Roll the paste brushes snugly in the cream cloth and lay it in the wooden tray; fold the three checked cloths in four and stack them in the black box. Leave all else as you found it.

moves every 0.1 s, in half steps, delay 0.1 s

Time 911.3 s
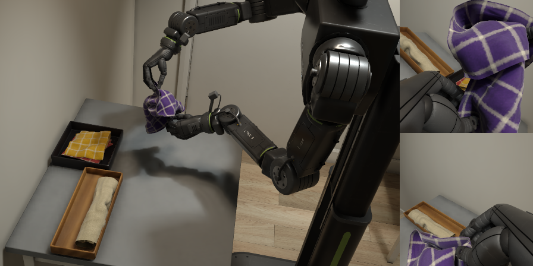C538 R490703557519581445402511483000t514536603i519547605m504544604r489540603l477543592e567665628 L504732559446536576575479563002t513467603i518453605m504450605r490453602l477452592e581702477

Lt502483493i499509496m500505498r500502500
Ll500501500
Li500508497r500501500
Lr500501500l500501500
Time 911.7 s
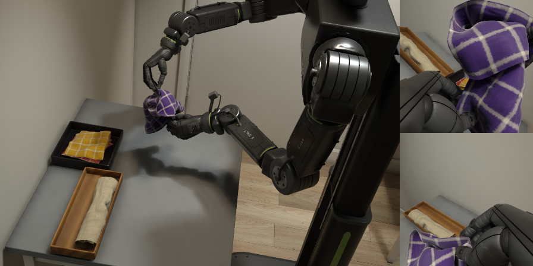C538 R490703557519581445402511483000t514536603i519547605m504544604r489540603l477543592e567665628 L504732559446536576575479563000t513462601i517454604m503454603r490455602l477453592e581702477

Li500509497m500502500r500501500
Lr500501500l500501500
Lr500501500l500501500
Lt502490495i499509496m500502499r500501500l500502500
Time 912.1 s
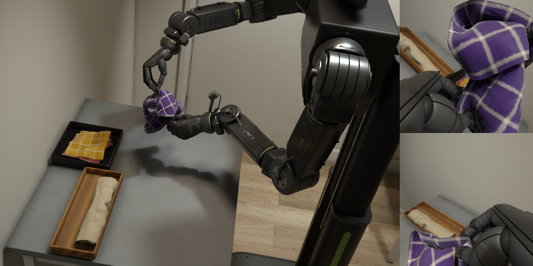C538 R490703557519581445402511483000t514536603i519547605m504544604r489540603l477543592e567665628 L504732560446536576575479563000t512460601i518454604m503455604r490457602l477455592e581702477

Lr500501500
hold
Li498509497
Lt503491496
hold
Lt503490496
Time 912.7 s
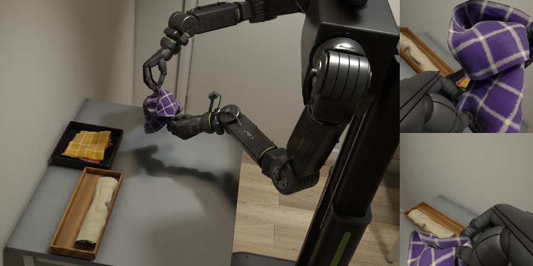C538 R490703557519581445402511483000t514536603i519547605m504544604r489540603l477543592e567665628 L504732559446536576575479563000t511459601i517455605m503455603r490458602l477456592e581702477

hold
Lm500502499r500501500
Li500510496m501503499
R502498498502498502500 L503498494498504502500t503490495
R502498500504498504500 L501494486489516507500
R504498500505498507500 L502490478483528512500l500501500
R504498500507500509500 L501486472476536516500
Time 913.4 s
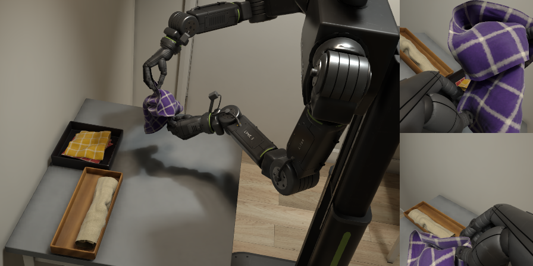C538 R490703558519581445402511482000t514536603i519547605m504544604r489540603l477543592e567665628 L504732559448537577576480562000t512459601i519455605m504456604r490459602l477456592e581702476

R504498500507500509500 L501484470476540516500t503490495
R504498502509500509500 L499482470474542516500e454494421
R504498504507498509500 L497480470474542518500e446488418
R504498504507498511500 L497478470474542518500
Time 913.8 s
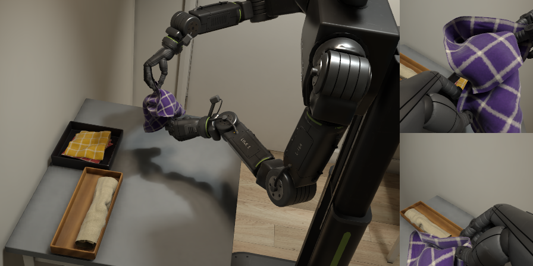C538 R490703558515584448402507483000t514536603i519547605m504544604r489540603l477543592e568664629 L504730555460543581588494547000t512458601i519455605m504456604r490459602l477457592e577702465

R504498504507498511500 L497478470474542518500
R504498504509500511500 L495476467474542516500
R506498503509500511500 L495476467474540516500
R506498503509500511500 L495474467473534513500
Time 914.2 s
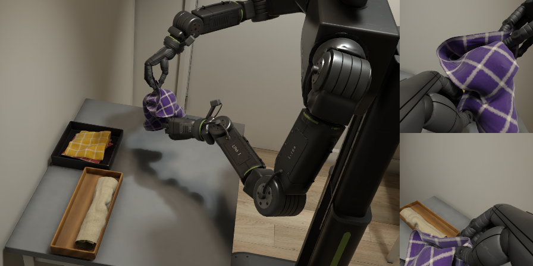C538 R490703559511587452402502482000t514536603i519547605m504544604r489540603l477543592e569664630 L504727551474552581596508525000t512458601i519455605m504455604r490459602l477457592e568699452

R506498505509500511500 L495472469473528511500
R506500505509500511500 L493472469473522509500e434456453
R505500507509500513500 L493470471473520507500
R508502505509498513500 L491468469471520507500
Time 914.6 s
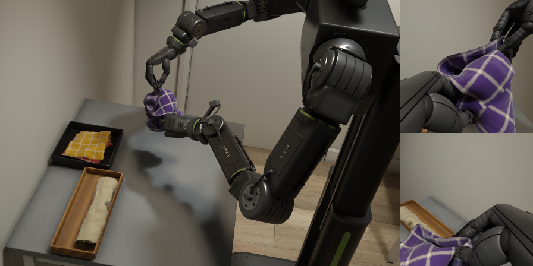C538 R491703560505590456402497482000t514536603i519547605m504544604r489540603l477543592e570664631 L503723546484562576598517507000t512458600i519455605m504455604r490459602l477457592e558693443

R508502505507498513500 L489468469471520507500
R508504505507500513500 L487466469471520507500
R507504507509500513500 L487464471473518507500
R507504507509500513500 L485462470473518507500
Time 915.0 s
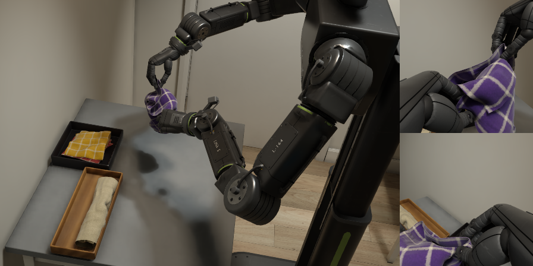C538 R491704561500592460402492481000t514536603i519547605m504544604r489540603l477543592e572664632 L501720541488572569598521496000t512458600i519455605m504455604r490459602l477457592e549685437

R510506505509500513500 L485460468473518507500
R510506505509500513500 L483458468471520507500
R510506505507500511500 L487462473475518508500
R508504503505500507500 L490474481
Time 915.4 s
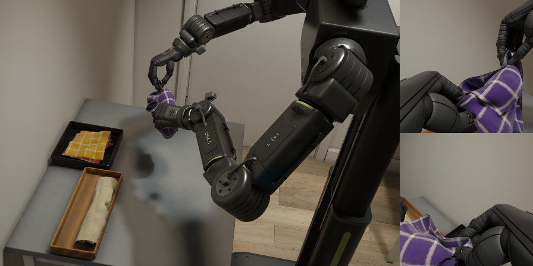C538 R492705563493593464403485481000t514536603i519547605m504543604r489540603l477543592e575665632 L498713536491582557595523481000t512458600i519455605m504455604r490459602l477457592e541677432

R504500502 L497486490492506503500
hold
hold
hold
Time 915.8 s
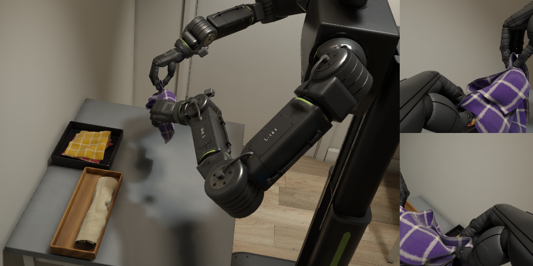C538 R492705563490594466403483480000t514536603i519547605m504543604r489540603l477543592e576666632 L497711533492585551594524475000t512458600i519455605m504455604r490459602l477457592e538673430

hold
hold
hold
hold
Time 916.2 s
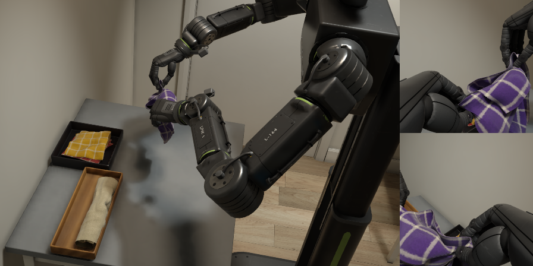C538 R492705564490594467403483480000t514536603i519547605m504543604r489540603l477543592e576665632 L497710533492586551594524474000t512458600i519455605m504455604r490459602l477457592e538673430

hold
hold
hold
hold
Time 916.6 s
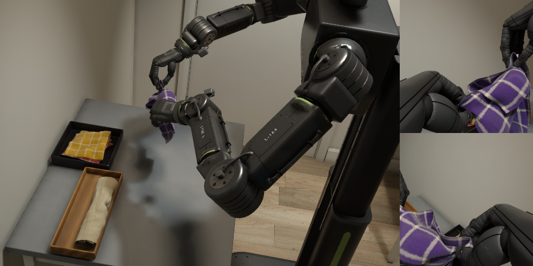C538 R492705564490594467403483480000t514536603i519547605m504543604r489540603l477543592e576665632 L497710533492586551594524474000t512458600i519455605m504455604r490459602l477457592e538673430

hold
hold
hold
hold
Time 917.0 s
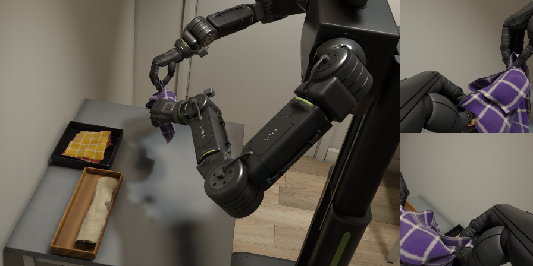C538 R492705564490594467403483480000t514536603i519547605m504543604r489540603l477543592e576665632 L497710533492586551594524474000t512458600i519455605m504455604r490459602l477457592e538673430

hold
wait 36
Rt501514494i498489496m500498499r500501500 L502498498498502500500
R502496498502500502500t500506498i498495498m500501500r500504500l500504500 L502496498
R502494498t499494501i498503500m499507501r500510500l500510500 L500492498496502502500
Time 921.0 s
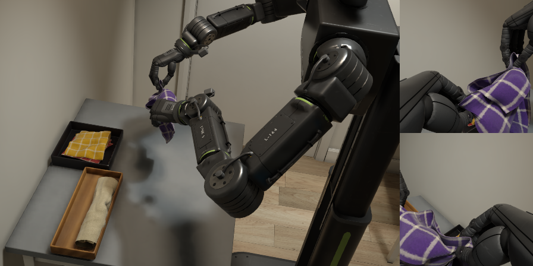C538 R492705564490594467403483480000t514536603i519547605m504543604r489541603l477543592e576665632 L497710533492586551594524474000t512458600i519455605m504455604r490459602l477457592e538673430

R504494498t499493502i499502500m499506501l500508500 L500490498496502502500
R504494498t500486502i499508500m499510501r500507499l500509500 L500488498496502502500
R504494500502500502500t500494501i500503500m500503500r500503500l500503500 L500486498496502502500e486484501
Rt500493500i500507500m500506500r500507500l500507500 L500484498496502502500
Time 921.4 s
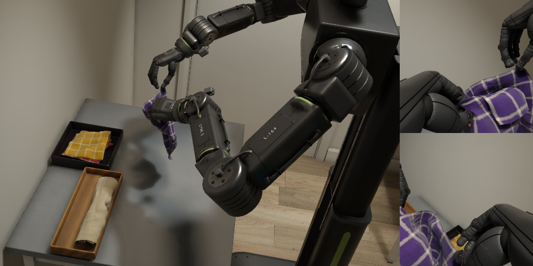C538 R492705563489594467404482480009t513529604i518550605m503551605r489550602l477552592e576665633 L497709533492587549593524473000t512458600i519455605m504455604r490459602l477457592e537672430

R504496500t500499500i500501500m500501500r500504500l500502500 L500482496494502501500
R506498503502500504500t500494500i500506500m500506500r500508500l500507500 L499478494492502503500
R510500505501498506500t500498500i500502500m500502500r500502500l500502500 L497472490489504505500
R513500511503498508500t500493500i500507500m500507500r500506500l500507500 L497464488487504505500
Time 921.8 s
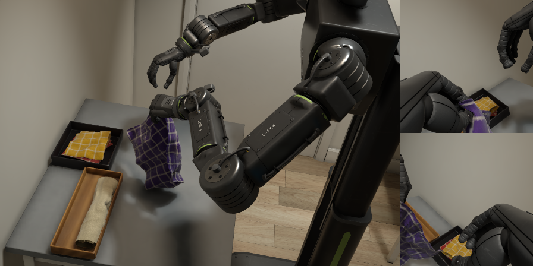C538 R493704564488594468404481480019t513523605i518556605m503556605r489556602l476558592e577665633 L496707532492588546593524471000t512458600i519455605m504455604r490459602l477457592e535669430

R519500514503496508500t500498500i500501500m500501500r500501500l500501500 L496458483487504507500
R521502516503496508500t500494500i500505500m500505500r500505500l500505500 L494456479487504507500
R524504517503496506500t500498500i500501500m500501500r500501500l500501500 L492454475485504507500
R523504514503496506500t500495500i500505500m500505500r500505500l501505500 L491456473485504507500
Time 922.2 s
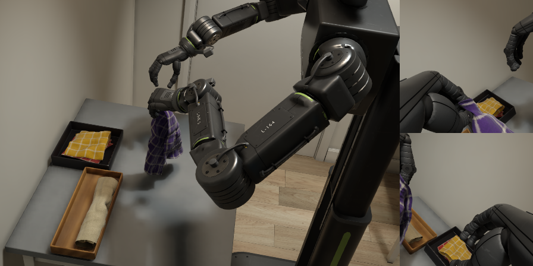C538 R495705566485594469405477478029t512518605i518560605m503560605r489561602l476563592e580664635 L495701530490591541591525467000t512458600i519455605m504455604r490459602l477457592e532665429

R523504510503496506500t500498500i500501500m500502500r500502500l501501500 L492458475485504507500
R521506506503496506500t500497500i500503500m500503500r500504500l500503500 L492462475487504507500
R522510500501496506500r500502500 L494466477491504505500
R522514498501496506500t500498500i500502500m500502500r500502500l500502500 L494470477491504505500e493470485
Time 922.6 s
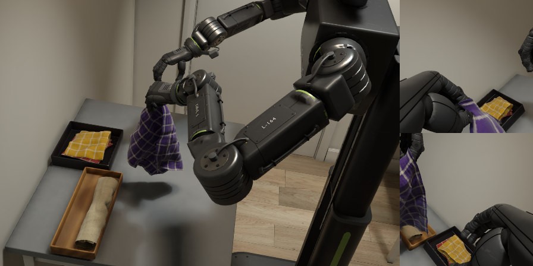C538 R498705568482594470406474476036t512515605i518564605m503564605r489565602l477566592e584663636 L494695526487593534590526464000t512458600i519455605m504455604r490459602l477457592e530660427

R523518494501494506500t500498500i500502500l500502500 L494472479e493470485
R523524494503494506500r500501500 L496472480493504505500
R523528492503494506500m500501500 L496474480493504505500
R523534490503494506500 L496476480491502505500
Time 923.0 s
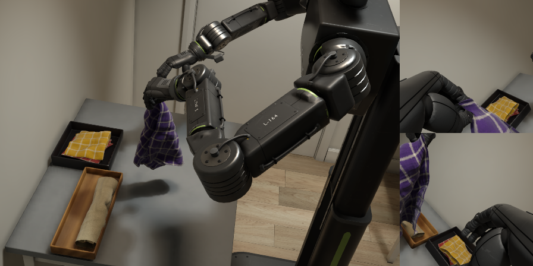C538 R501708568480593471408471473041t512512605i518566605m503566605r489567602l477569592e586664637 L492690523486594530588526461000t512458600i519455605m504455604r490459602l477457592e530655424

R523536488501496506500t500499500i500501500r500501500 L496478480492502503500
R523540486501496506500 L496478480494502503500
R524542484501496506500m500501500l500501500 L496480480494504503500
R524546482503494506500 L496482480493504505500
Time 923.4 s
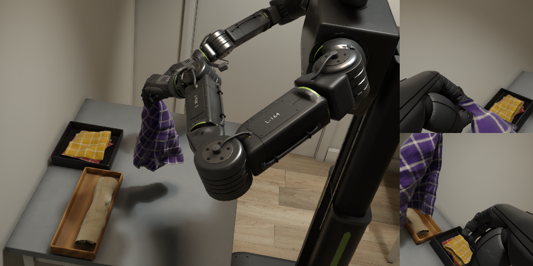C538 R504714566477593471410469470042t512512605i518567605m503567605r489567602l477569592e590667636 L491687519484595527587527458000t512458600i519455605m504455604r490459602l477457592e530652422

R522544480503494506500 L496484481493504505500
R518534486
hold
R506508497 L502498496
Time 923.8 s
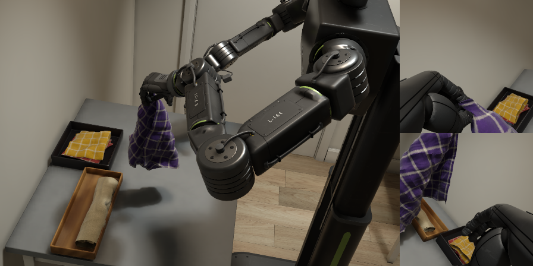C538 R507721564475593472412466467043t512512605i518567605m503568605r489568602l477570592e592671633 L490684516482595524585527456000t512458600i519455605m504455604r490459602l477457592e530649420

hold
hold
hold
hold
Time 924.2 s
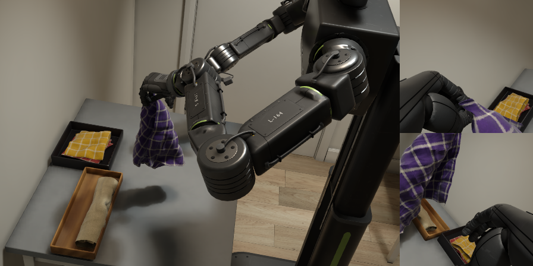C538 R508722563475593472412466467043t512512605i518567605m503568605r489568602l477570592e593672633 L490684516482595524585527456000t512458600i519455605m504455604r490459602l477457592e530649420

hold
hold
hold
hold
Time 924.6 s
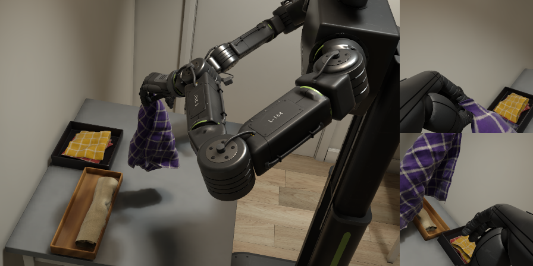C538 R508722563475593472412466467043t512512605i518567605m503568605r489568602l477570592e593672633 L490684516482595524585527456000t512458600i519455605m504455604r490459602l477457592e530649420

hold
hold
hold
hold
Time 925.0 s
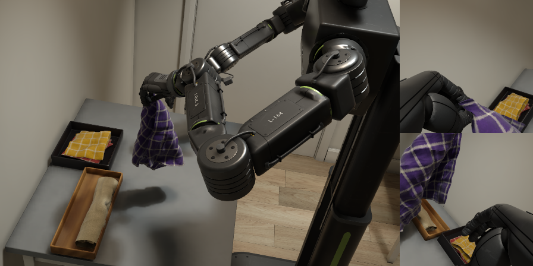C538 R508722563475593472412466467043t512512605i518567605m503568605r489568602l477570592e593672633 L490684516482595524585527456000t512458600i519455605m504455604r490459602l477457592e530649420

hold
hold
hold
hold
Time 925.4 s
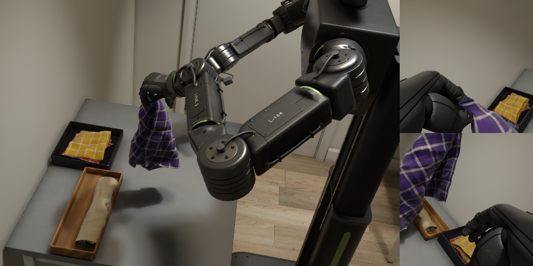C538 R508722563475593472412466467043t512512605i518567605m503568605r489568602l477570592e593672633 L490684516482595524585527456000t512458600i519455605m504455604r490459602l477457592e530649420

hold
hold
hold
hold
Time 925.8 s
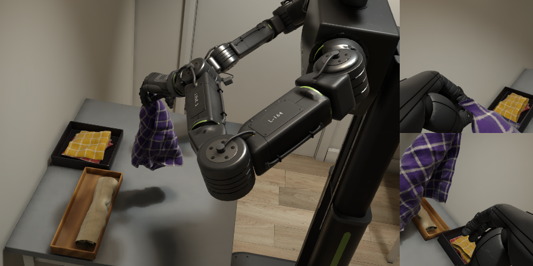C538 R508722563475593472412466467043t512512605i518567605m503568605r489568602l477570592e593672633 L490684516482595524585527456000t512458600i519455605m504455604r490459602l477457592e530649420

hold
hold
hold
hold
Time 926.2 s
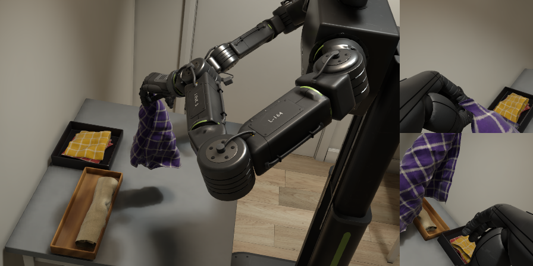C538 R508722563475593472412466467043t512512605i518567605m503568605r489568602l477570592e593672633 L490684516482595524585527456000t512458600i519455605m504455604r490459602l477457592e530649420

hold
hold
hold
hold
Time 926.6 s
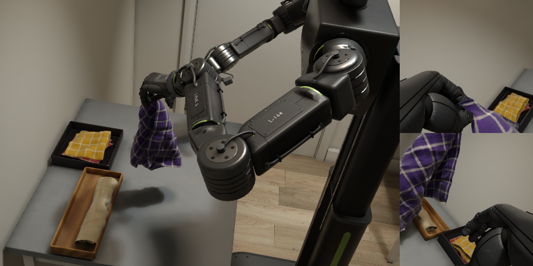C538 R508722563475593472412466467043t512512605i518567605m503568605r489568602l477570592e593672633 L490684516482595524585527456000t512458600i519455605m504455604r490459602l477457592e530649420

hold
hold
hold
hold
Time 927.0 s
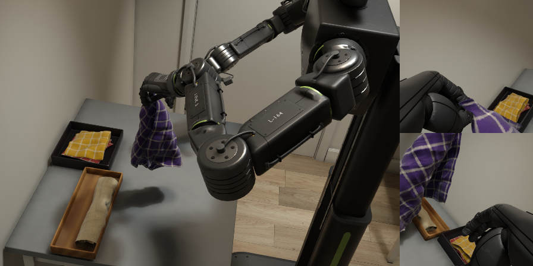C538 R508722563475593472412466467043t512512605i518567605m503568605r489568602l477570592e593672633 L490684516482595524585527456000t512458600i519455605m504455604r490459602l477457592e530649420

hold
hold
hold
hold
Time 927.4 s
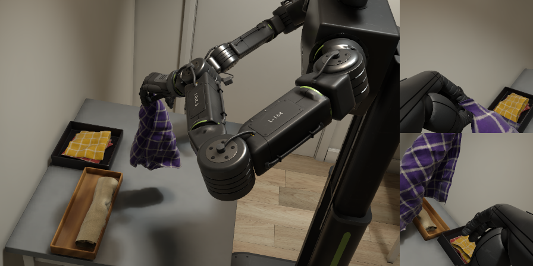C538 R508722563475593472412466467043t512512605i518567605m503568605r489568602l477570592e593672633 L490684516482595524585527456000t512458600i519455605m504455604r490459602l477457592e530649420

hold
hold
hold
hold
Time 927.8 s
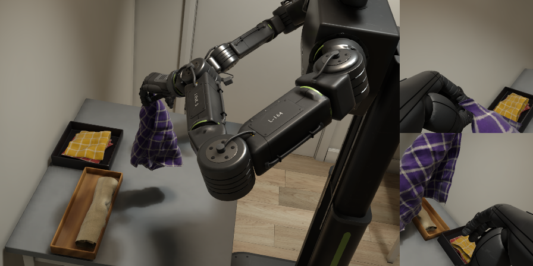C538 R508722563475593472412466467043t512512605i518567605m503568605r489568602l477570592e593672633 L490684516482595524585527456000t512458600i519455605m504455604r490459602l477457592e530649420

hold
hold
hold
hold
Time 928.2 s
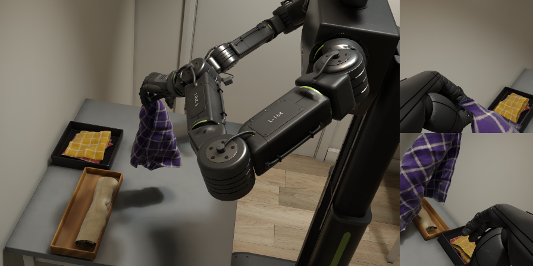C538 R508722563475593472412466467043t512512605i518567605m503568605r489568602l477570592e593672633 L490684516482595524585527456000t512458600i519455605m504455604r490459602l477457592e530649420

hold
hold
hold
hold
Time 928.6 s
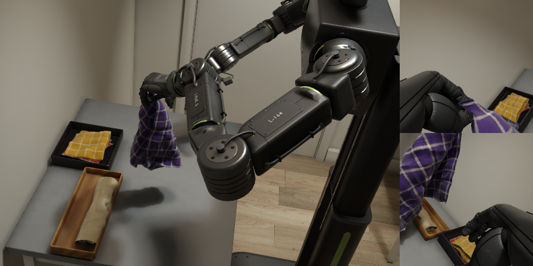C538 R508722563475593472412466467043t512512605i518567605m503568605r489568602l477570592e593672633 L490684516482595524585527456000t512458600i519455605m504455604r490459602l477457592e530649420

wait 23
R498498496492504497500 L502498498500504500500
R495498493482508494500e494504495 L500498498500510500500
R491498491477512492500 L500498498500516500500
R491498491475514491500 L500498498500518500500
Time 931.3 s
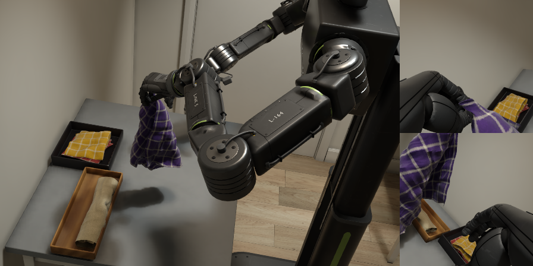C538 R507722563476592468411466470043t512512605i518567605m503568605r489568602l477570592e593672632 L490684516482595524584527453000t512458600i519455605m504455604r490459602l477457592e531649419

R489498491475514489500 L500498496500518500500
R491498491473514489500 L502498496500518500500
R491498491473514489500 L502500496500518500500
R491500491473514489500 L502500498500518500500
